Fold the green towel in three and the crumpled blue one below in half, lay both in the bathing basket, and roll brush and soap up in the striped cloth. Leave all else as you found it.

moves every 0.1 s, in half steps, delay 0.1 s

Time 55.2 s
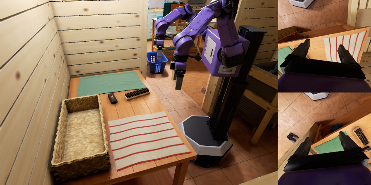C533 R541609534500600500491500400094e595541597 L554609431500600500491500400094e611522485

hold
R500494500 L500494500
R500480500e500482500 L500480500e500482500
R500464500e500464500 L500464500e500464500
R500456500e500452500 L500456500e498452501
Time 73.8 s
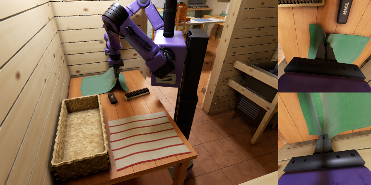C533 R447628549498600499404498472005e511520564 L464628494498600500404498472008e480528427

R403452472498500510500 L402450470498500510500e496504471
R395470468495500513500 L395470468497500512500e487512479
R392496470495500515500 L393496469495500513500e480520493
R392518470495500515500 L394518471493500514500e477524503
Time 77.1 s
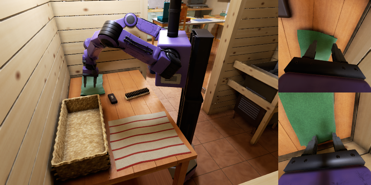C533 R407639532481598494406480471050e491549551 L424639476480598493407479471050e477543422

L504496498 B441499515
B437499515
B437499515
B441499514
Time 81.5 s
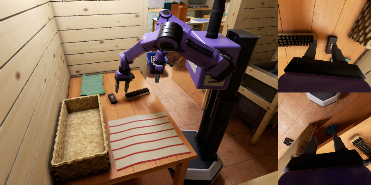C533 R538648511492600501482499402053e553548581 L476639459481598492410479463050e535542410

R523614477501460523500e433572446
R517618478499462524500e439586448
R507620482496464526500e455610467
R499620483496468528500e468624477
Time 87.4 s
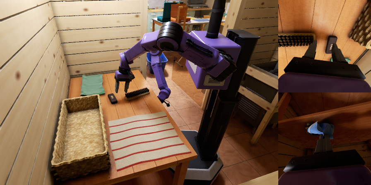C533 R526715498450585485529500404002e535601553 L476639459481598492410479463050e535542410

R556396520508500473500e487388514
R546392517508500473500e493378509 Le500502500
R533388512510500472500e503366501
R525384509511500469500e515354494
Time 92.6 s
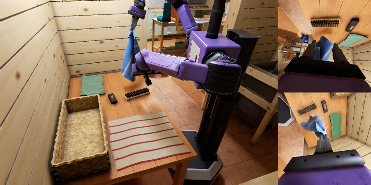C533 R492556504467593487410464473002e573518566 L503609452486574566402500479056e566558354

hold
hold
hold
hold
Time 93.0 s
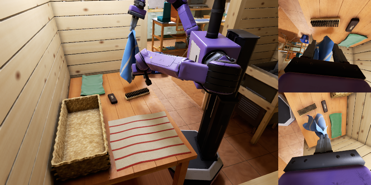C533 R492556504467593487410464473002e573518565 L503609452486574566402500479056e566558354

hold
hold
hold
hold
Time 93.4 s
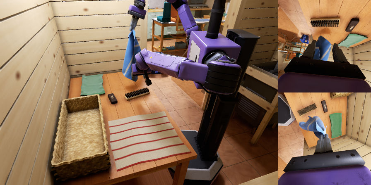C533 R492556504467593487410464473002e573518565 L503609452486574566402500479056e566558354

hold
hold
hold
hold
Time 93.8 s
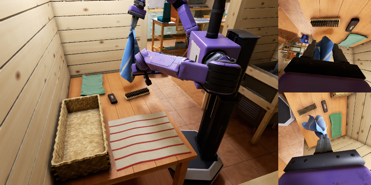C533 R492556504467593487410464473002e573518565 L503609452486574566402500479056e566558354

hold
hold
hold
hold
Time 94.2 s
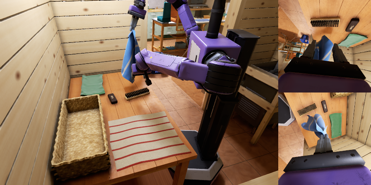C533 R492556504467593487410464473002e573518565 L503609452486574566402500479056e566558354

hold
hold
hold
hold
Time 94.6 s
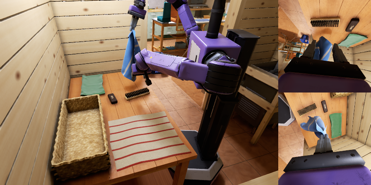C533 R492556504467593487410464473002e573518565 L503609452486574566402500479056e566558354

hold
hold
hold
hold
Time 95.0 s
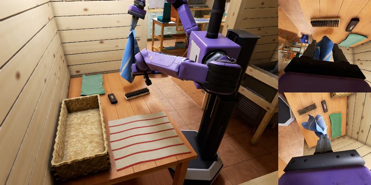C533 R492556504467593487410464473002e573518565 L503609452486574566402500479056e566558354

hold
hold
hold
hold
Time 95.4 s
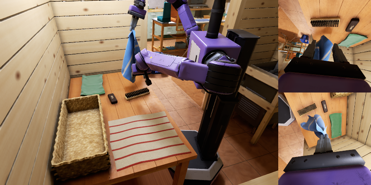C533 R492556504467593487410464473002e573518565 L503609452486574566402500479056e566558354

hold
hold
hold
hold
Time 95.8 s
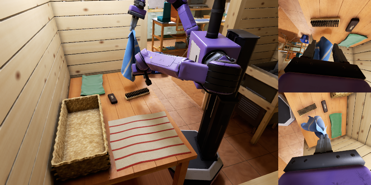C533 R492556504467593487410464473002e573518565 L503609452486574566402500479056e566558354

hold
L501490543510498502497
L502480586519496505500
L504476611525494507500
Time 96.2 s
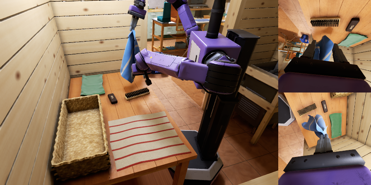C533 R492556503467593487410464473002e573518566 L503608454485573567402500478053e565557354

L504478611525494507497
L501488600521496504500
L496500588517496504500
L491514576512498503500
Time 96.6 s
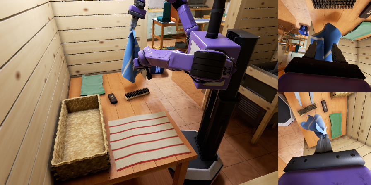C533 R492556504467593487410464473002e573518565 L504605473481563575403500475050e556551363

L490528567
L487534562
L487536556
L491524536
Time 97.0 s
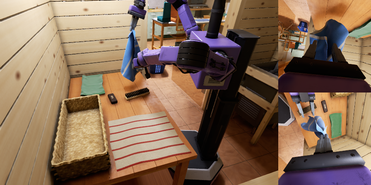C533 R492556504467593487410464473002e573518565 L502608487479558579403500475050e547548374

hold
hold
L499500498502498499483
L500500500
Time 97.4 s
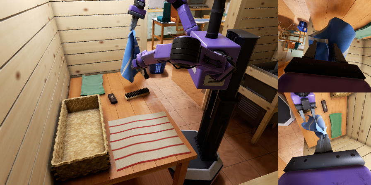C533 R492556504467593487410464473002e573518565 L500612493479558579403500474050e543547379

L500500500500500500500
hold
L500500500500500500484
L500500500500500500500
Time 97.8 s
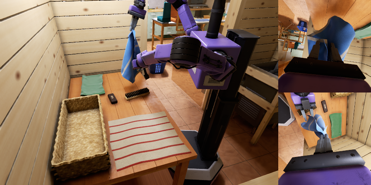C533 R492556504467593487410464473002e573518565 L500612493479557579403500474033e543547379

L500500500500500500483
hold
hold
hold
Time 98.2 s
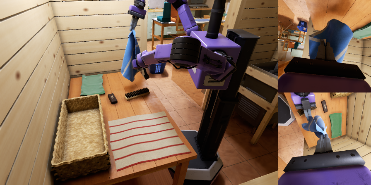C533 R492556504467593487410464473002e573518566 L500612493479557579403500474006e543547379

hold
hold
L501498502
hold
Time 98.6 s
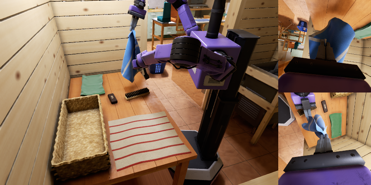C533 R492556504467593487410464473002e573518566 L500612493479557579403500474006e543547379

hold
hold
hold
hold
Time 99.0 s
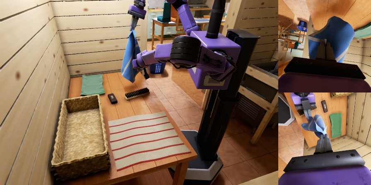C533 R492556504467593487410464473002e573518565 L500612493479557579403500474006e543547379

hold
hold
hold
hold
